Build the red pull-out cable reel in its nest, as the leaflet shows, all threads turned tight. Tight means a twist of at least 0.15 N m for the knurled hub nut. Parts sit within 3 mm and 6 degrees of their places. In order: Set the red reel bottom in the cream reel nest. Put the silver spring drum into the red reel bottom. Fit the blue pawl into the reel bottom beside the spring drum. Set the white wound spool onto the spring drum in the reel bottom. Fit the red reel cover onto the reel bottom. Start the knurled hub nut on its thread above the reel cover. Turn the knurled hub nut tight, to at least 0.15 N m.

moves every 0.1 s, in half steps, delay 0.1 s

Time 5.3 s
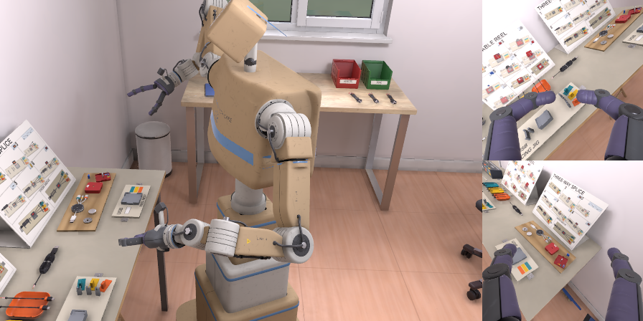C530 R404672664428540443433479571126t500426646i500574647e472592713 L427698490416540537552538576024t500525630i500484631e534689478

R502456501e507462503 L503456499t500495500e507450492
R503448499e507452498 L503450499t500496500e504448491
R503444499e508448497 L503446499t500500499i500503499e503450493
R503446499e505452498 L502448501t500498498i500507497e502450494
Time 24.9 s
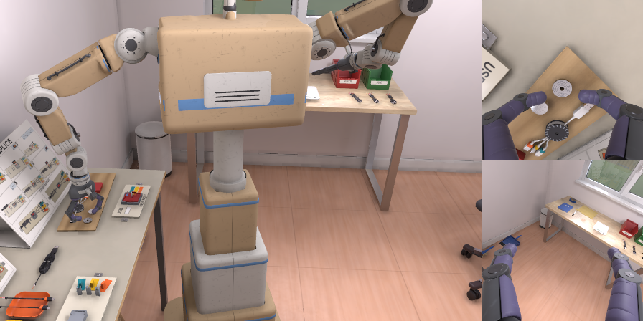C530 R584633673458540581582479553126t500426646i500574647e620555593 L368745575501600500433500425040t500528630i500472630e358623554

L500514500
L502510501
L500506500
hold
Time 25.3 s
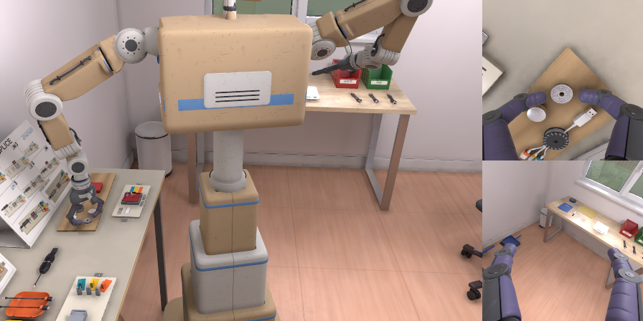C530 R584633673458540581582479553126t500426646i500574647e620555593 L368748575501600500434500425040t500528630i500472630e360626553

hold
hold
Lt500495500i500505500
hold
hold
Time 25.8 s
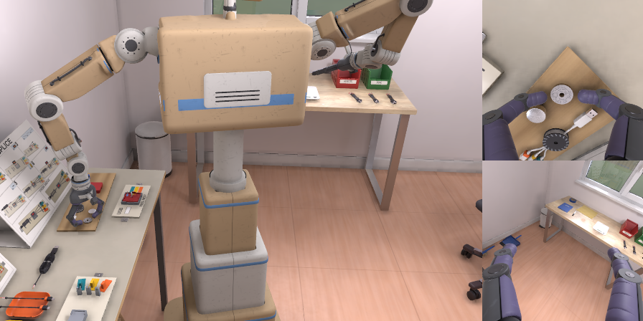C530 R584633673458540581582479553126t500426646i500574647e620555593 L368749575500600500434500425036t500526630i500474630e360627553

Lt500498500i500505500
Lt500498500i500505500
Lt500503500i500505500
Li500505500
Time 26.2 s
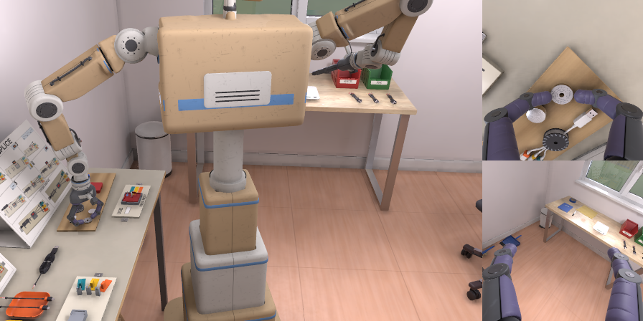C530 R584633673458540581582479553126t500426646i500574647e620555593 L368749575500600500434500425027t500523630i500479630e360627553

Li500505500
Li500505500
Li500505500
Li500505500
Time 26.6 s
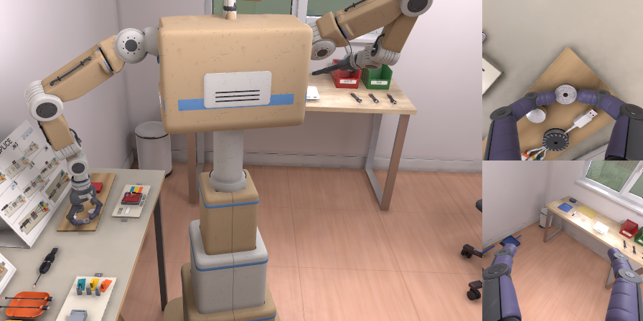C530 R584633673458540581582479553126t500426646i500574647e620555593 L368749575500600500434500425025t500526630i500485630e360627553

Li500505500
Lt500497500i500501500
Lt500494499i500502498
Lt500493498i500504497
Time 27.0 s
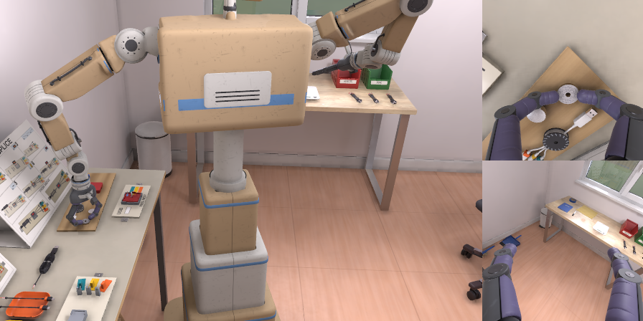C530 R584634673458540581582479553126t500426646i500574647e620555593 L368748575500600500434500425022t500526630i500488631e360627553

hold
L502492501i500507497
L503474503i500508496
L511456511t500494498
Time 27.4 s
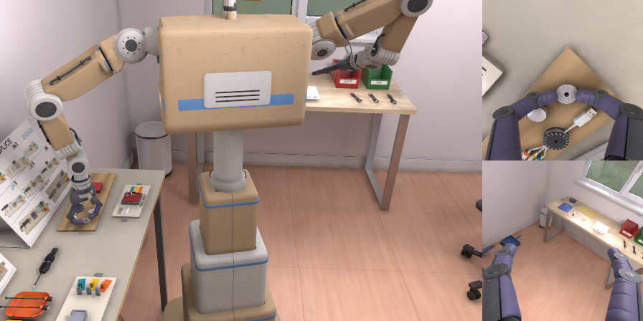C530 R584634673458540581582479553126t500426646i500574647e620555593 L369747575500600500434500425021t500524630i500486631e360626553

L523444524i500509495
L538450541
L551470556
L562486567
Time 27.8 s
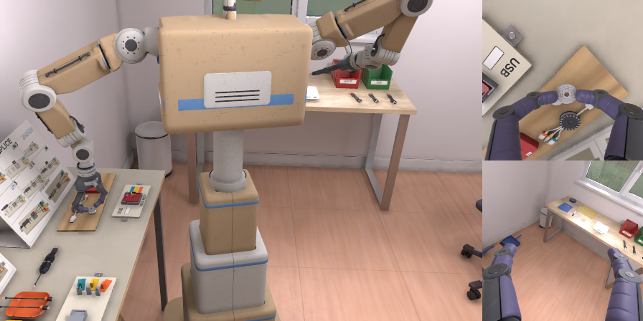C530 R584633673458540581582479553126t500426646i500574647e620555593 L374738581500600500434500425021t500524630i500486631e356620555

L567496571
L566500573
L566500573499500502500
L565500570
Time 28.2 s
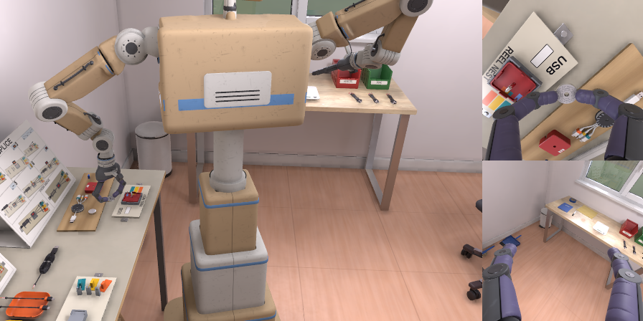C530 R584634673458540581582479553126t500426646i500574647e620555593 L387737596500600500434500425021t500524630i500486631e360630559

L559504564
L546504548
L529502531
L516500515
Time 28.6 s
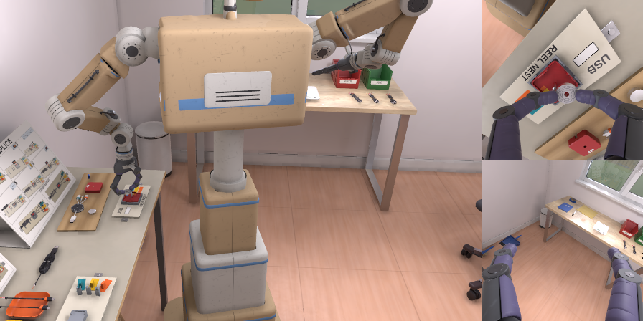C530 R584634673458541581582480553126t500426646i500574647e620555593 L399738608499600500434499425021t500524630i500486631e368641568

L507500505
hold
hold
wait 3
L497498497
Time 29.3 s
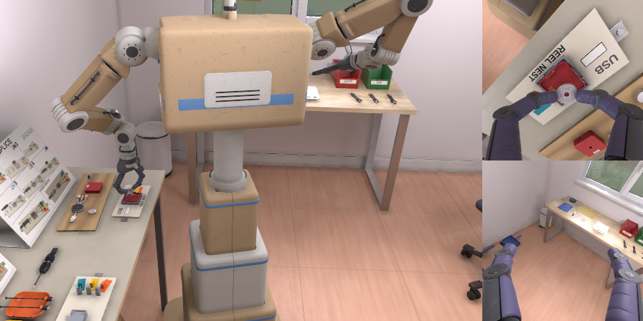C530 R584634673458541581582479553126t500426646i500574647e620555593 L400738609499600500434499425021t500524630i500486631e370643570

hold
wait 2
L500500500
L504502501
L505502504
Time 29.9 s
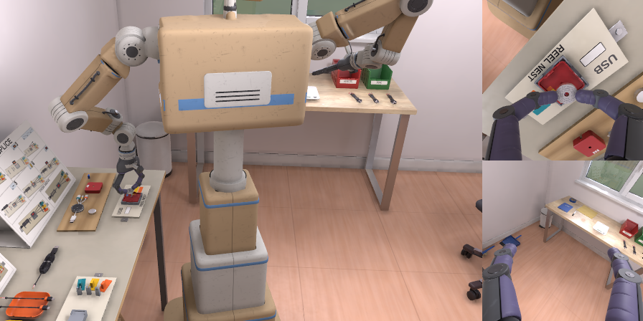C530 R584634673458540581582479553126t500426646i500574647e620555593 L400738609499600500434499425021t500524630i500486631e369643570

L505500504
L503500503e499500508
L502502501
L500504500
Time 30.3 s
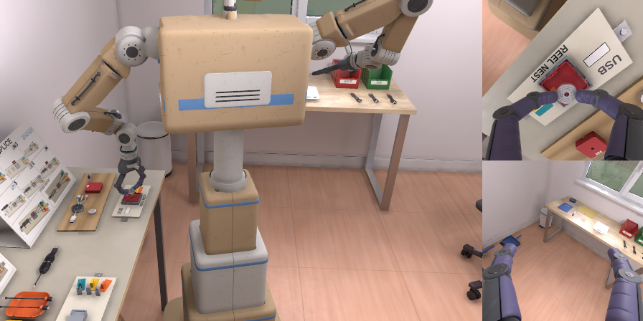C530 R584634673458541581582479553126t500426646i500574647e620555593 L401739610499600500434499425021t500524630i500486631e370644571

L501504498
L499504497
L499508497
L499510497
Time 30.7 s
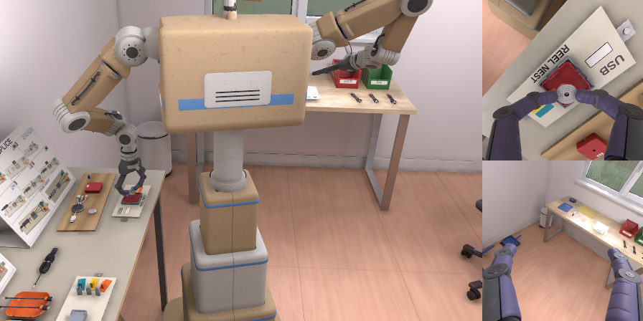C530 R584634673458541581582479553126t500426646i500574647e620555593 L401740611499600500434499425021t500524630i500486631e370644571

L501510498
L500510500
L498510499
L498508499
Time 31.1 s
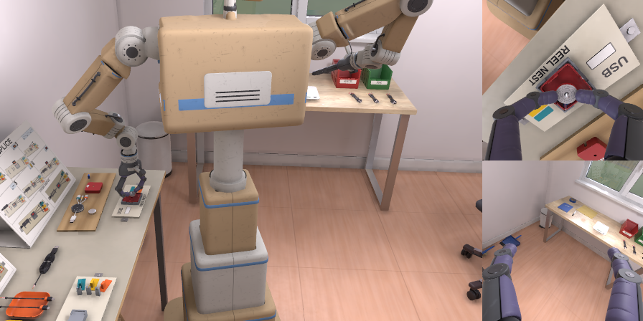C530 R584634673458541581582479553126t500426646i500574647e620555593 L401743610499600500434499425021t500524630i500486631e371645571

L501510498
L501510498
L499508497
hold
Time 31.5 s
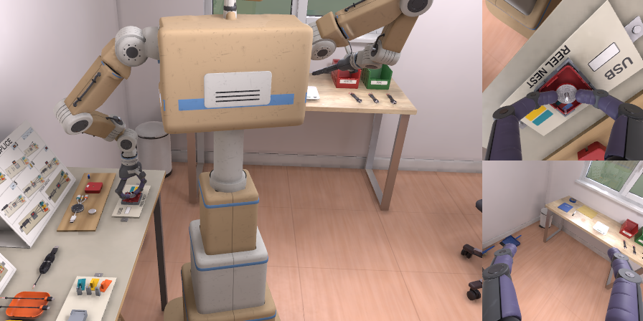C530 R584634673458541581582479553126t500426646i500574647e620555593 L401745611499600500434499425021t500524630i500486631e372646571

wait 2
Lt500497498i500504498
Lt500499500i500501500
Lt500502500i500498500
L501496498500498500500t500505500i500495500
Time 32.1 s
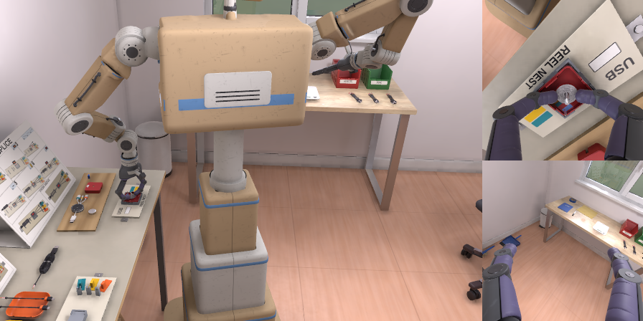C530 R584634673458541581582479553126t500426646i500574647e620555593 L401746610499600500434499425021t500524630i500486631e372646571

L501482498500500500500t500506500i500489500
L501464498t500500499i500491500
L498448499t500497500
L498438499t500496500
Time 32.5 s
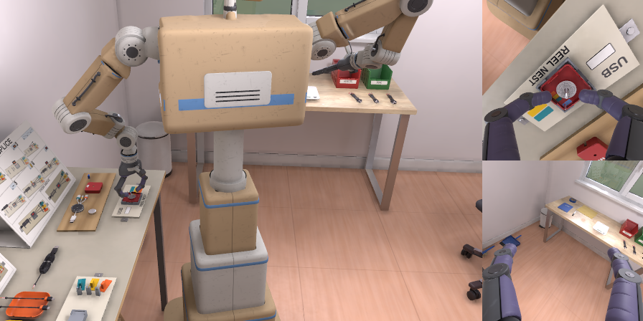C530 R584634673458540581582479553126t500426646i500574647e620555593 L401741610499600500434499425034t500528630i500477631e371645571

L498432499501500498500
L500434500
L500440500t500499500e479476520
L500450500e479476526
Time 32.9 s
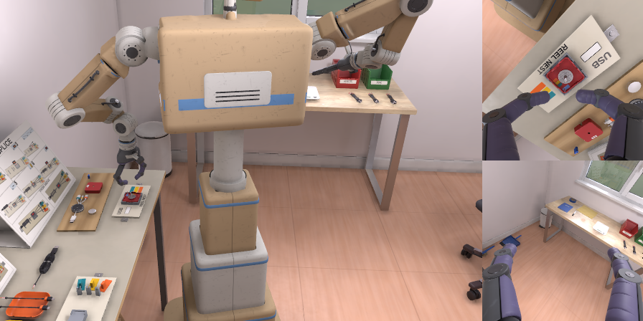C530 R584634673458540581582479553126t500426646i500574647e620555593 L401728610500600501434501425032t500525630i500476631e367641571

L499468497e486484520
hold
hold
hold
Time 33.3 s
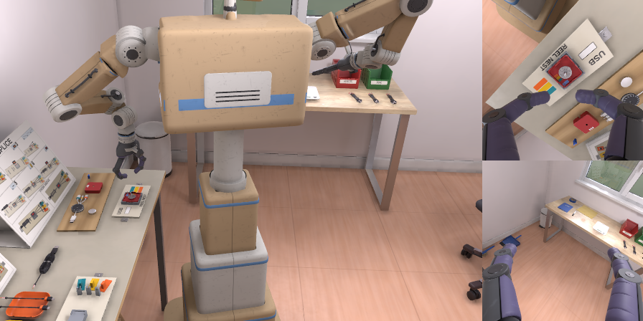C530 R584634673458541581582480553126t500426646i500574647e620555593 L401722610500600500434500425032t500525630i500476631e364637575

Lt500502502i500498502
Lt500511509i500488510
Lt500527516i500469516
L498498499t500542514i500462514
Lt500538506i500466507
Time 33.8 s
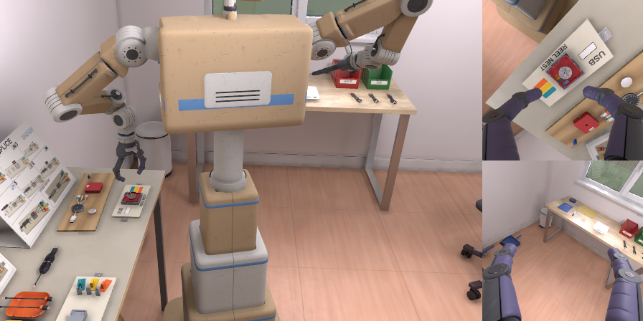C530 R584634673458541581582479553126t500426646i500574647e620555593 L401722610500600500434500425070t500543644i500456644e364638575

Li500477500
Lt500509498
hold
hold
Lt500488501i500511500
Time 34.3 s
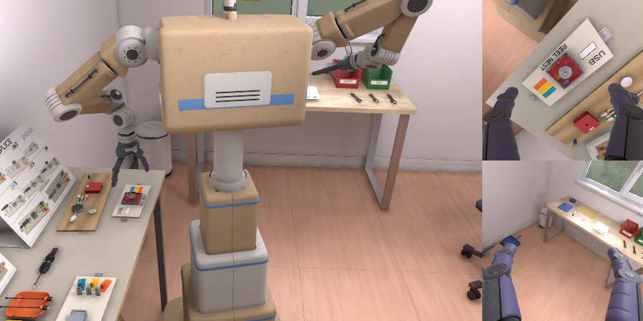C530 R584634673458541581582479553126t500426646i500574647e620555593 L401722611500600500434500425126t500574646i500427647e364637575

Lt500486500e496494505
Li500511500
Lt500493499i500510499
Lt500495500i500510500
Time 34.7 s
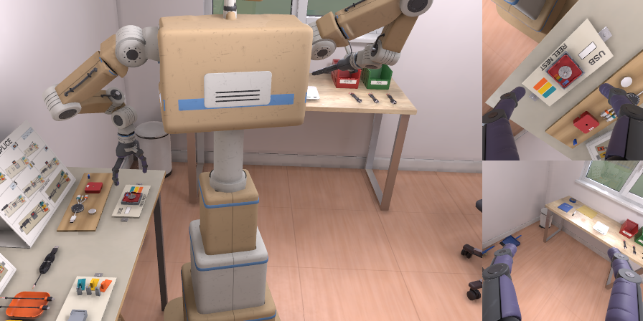C530 R584634673458541581582479553126t500426646i500574647e620555593 L401722611500600500434500425105t500560646i500439647e363637575

Lt500495500i500511500
Lt500495500i500511500
Lt500493500i500511500
Lt500492500i500511500
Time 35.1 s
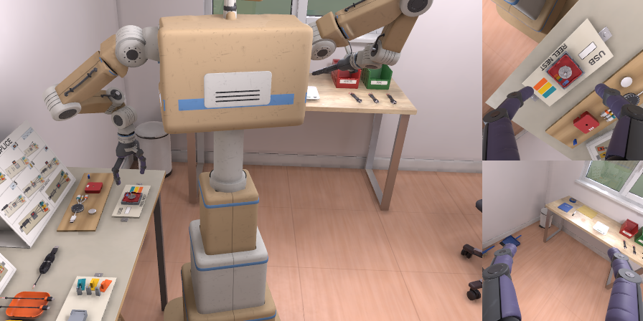C530 R584634673458541581582479553126t500426646i500574647e620555593 L401722611500600500434500425085t500554646i500452647e363637575

Lt500492500i500512500
Lt500493500i500512500
L498500499500502500500t500493500i500512500
L492506503498508499500t500493500i500512500
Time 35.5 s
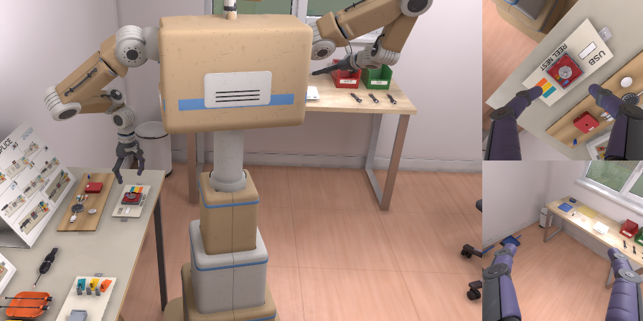C530 R584634673458541581582479553126t500426646i500574647e620555593 L401722611500600500434500425062t500544646i500465647e363637575

L484512509496516499500t500489500i500513500e497494514
L472520517493524497500t500488500i500513500e493490523
L459524527493532495500t500488500i500506500e493486529
L447526537496538494500t500488500i500505500e490482531
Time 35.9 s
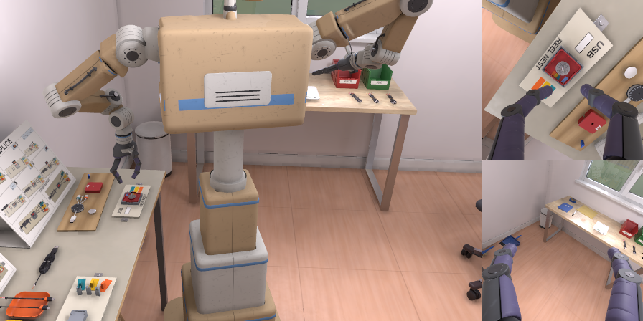C530 R584634673458541581582479553126t500426646i500574647e620555593 L397726613501600496424499435035t500532646i500480647e363636578

L432524547498542493500t500488500e489480532
L418520556503546493500t500498499i500507498e491476535
L406512564508548495500t500497500i500501500e489472534
L398502570516548498500t500497499i500503499e488470532
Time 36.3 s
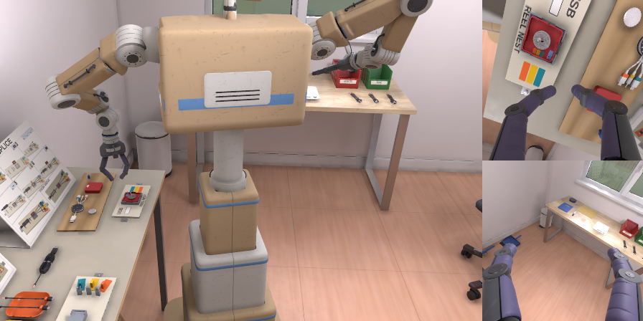C530 R584634673458541581582479553126t500426646i500574647e620555593 L382731624505600495408503461020t500522646i500485646e361632585

L391494569519548501500t500493499i500506498e489472528
L393484565519546505500t500499500i500499500e492472525
L403478556520540508500t500499501i500497501e493476519
L418476545518532509500e494478515
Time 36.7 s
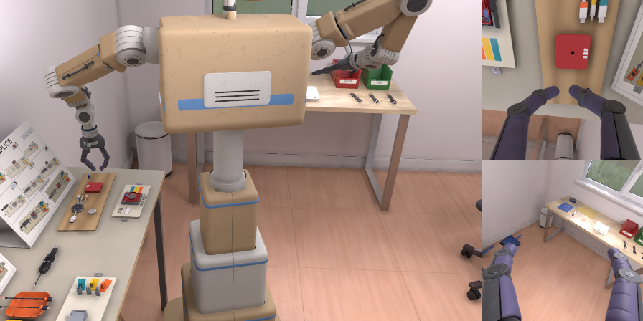C530 R584634673458541581582479553126t500426646i500574647e620555593 L360730639504600506400505494014t500518645i500487646e359626592

L438478534514524508500
L465486518509514506500
L485492505
hold
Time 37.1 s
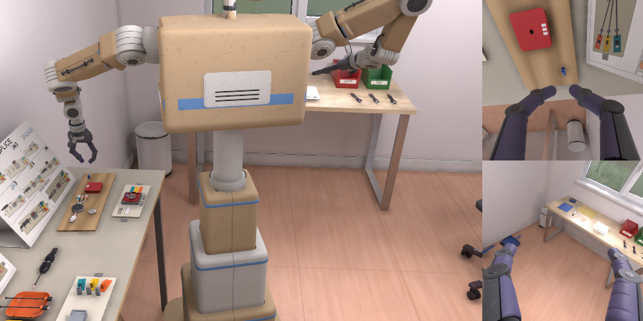C530 R584634673458541581582479553126t500426646i500574647e620555593 L348727645502599514400501509017t500517646i500483647e358623594

hold
L501498498
L501500498
L501510498
L501522498
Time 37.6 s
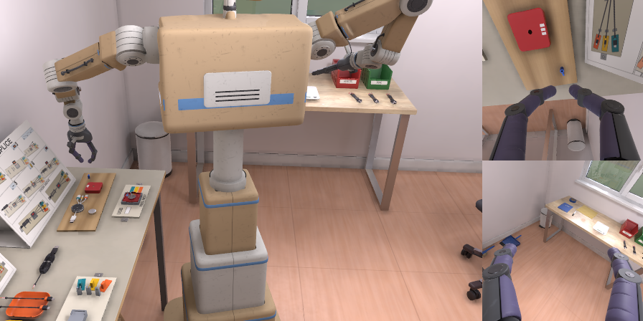C530 R584634673458541581582479553126t500426646i500574647e620555593 L348727645501599514400500509017t500517646i500483647e358623594

L503532499
L501540498
L501544498
L501544498499498502500
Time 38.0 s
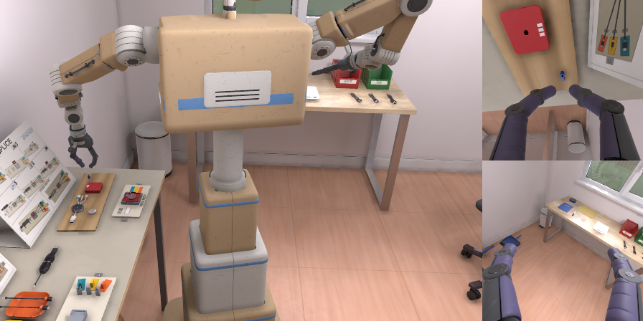C530 R584634673458541581582479553126t500426646i500574647e620555593 L348733645502599514400501509017t500517646i500483647e362627597

L503538499
L503530499
L499520497
L499512497
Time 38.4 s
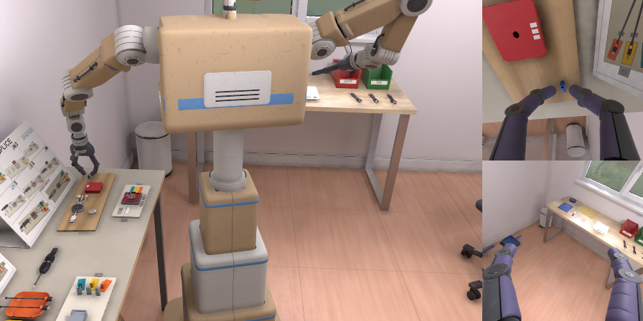C530 R584634673458541581582479553126t500426646i500574647e620555593 L349742645501599513400500508017t500517646i500483647e368633602

hold
L500500500
hold
hold
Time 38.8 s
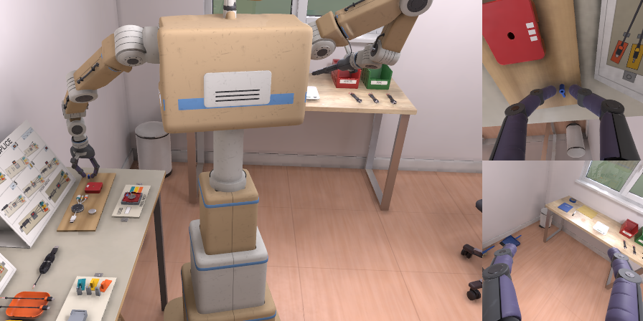C530 R584634673458541581582479553126t500426646i500574647e620555593 L348744645501599513400500508017t500517646i500483647e371635604

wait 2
Lt500494500i500505500
hold
Lt500494500i500506500
Lt500494500i500506500
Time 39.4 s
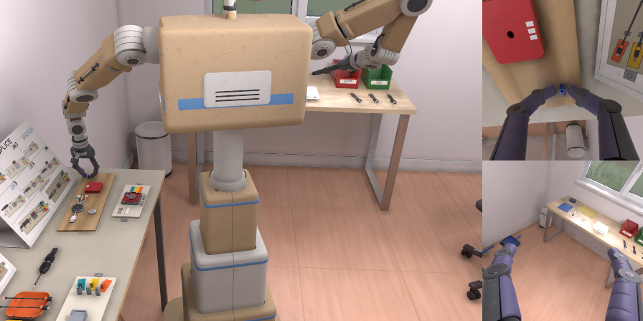C530 R584634673458541581582479553126t500426646i500574647e620555593 L348744645501599514400500508010t500513646i500486647e371635604

Lt500494500i500506500
Lt500498498i500504498
Lt500495497i500509496
Lt500492495i500514493
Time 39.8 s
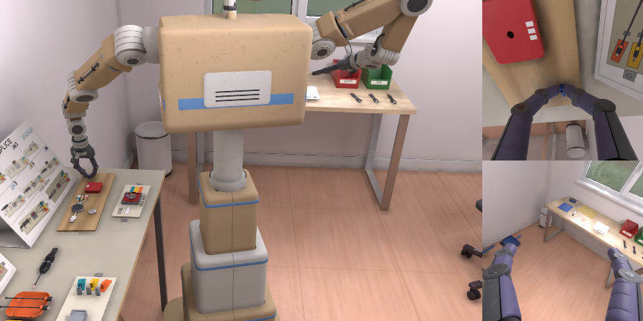C530 R584634673458541581582479553126t500426646i500574647e620555593 L348744645501599514400500508004t500510647i500489648e371635604

L501490496t500491496
L504474495500496500500t500491496
L508460490500484500500i500513494
L518454486500468500500
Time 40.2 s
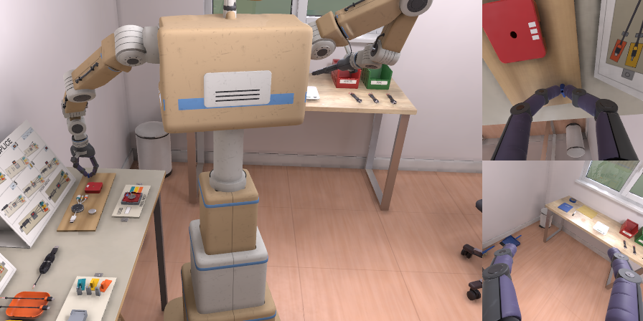C530 R584634673458541581582480553126t500426646i500574647e620555593 L349742645500599513400500507003t500509646i500490647e368633602

L530462479500448500500
L542480474501428498500
L551494468501416498500
L554498465500412500500
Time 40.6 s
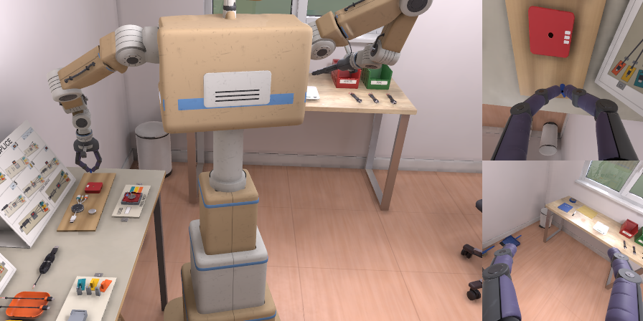C530 R584633673458540581582479553126t500426646i500574647e620555593 L354735641496599513404499473003t500509646i500490646e361629591

L554498465500412500500
L554498465501410498500e507516483
L552498465501412498500
L554498465500410500500
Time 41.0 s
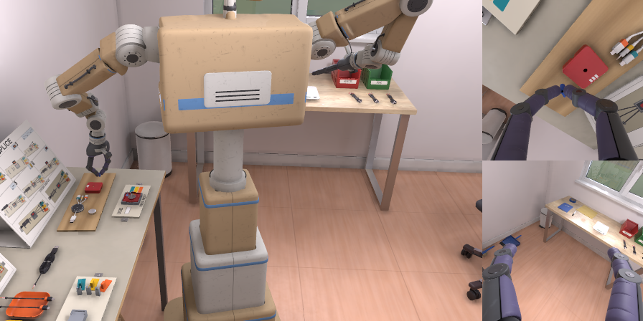C530 R584634673458541581582479553126t500426646i500574647e620555593 L365735634489599508438500421003t500509646i500490646e362633585

L555500464500410500500
L552498465500412500500
L552498465500410500500
L552498465500410500500
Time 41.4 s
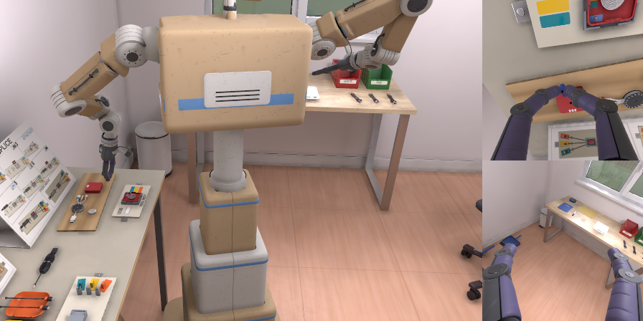C530 R584634673458541581582479553126t500426646i500574647e620555593 L376735627486599500497500400003t500509646i500490646e366638583

L550500466498412499500
L552502467498410499500
L549504468500412500500
L545508468499418502500e523522492
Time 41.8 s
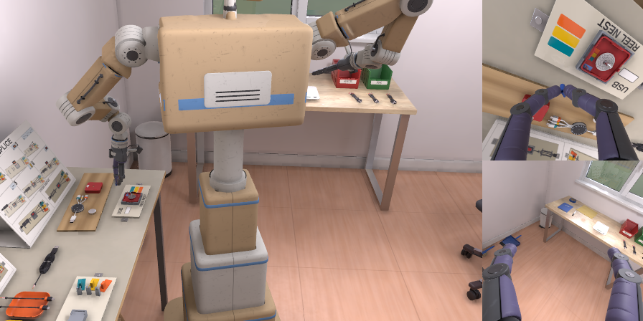C530 R584634673458541581582479553126t500426646i500574647e620555593 L387735620489599492557499418003t500509646i500490646e372645582

L532508474499436502500
L522506483500456500500
L511502489500474500500
hold
